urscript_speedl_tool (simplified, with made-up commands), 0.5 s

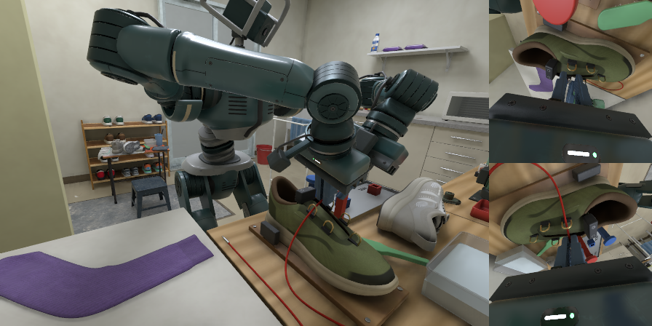R 160 186 391, 23 88 42, -54 -24 81, 5. L 187 179 408, -48 88 -6, 55 25 -80, 16. Base. Camera 1129, 1 31 95, 100 -5 0

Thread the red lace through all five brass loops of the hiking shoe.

right: speedl(in_tool([-0.001, -0.012, -0.007, 0.00, 0.08, -0.01]), a=5)
right: rq_move(255)
left: speedl(in_tool([0.014, 0.012, -0.023, 0.00, -0.08, 0.01]), a=5)
left: rq_move(216)
set_base([0.000, 0.000, 0.000])
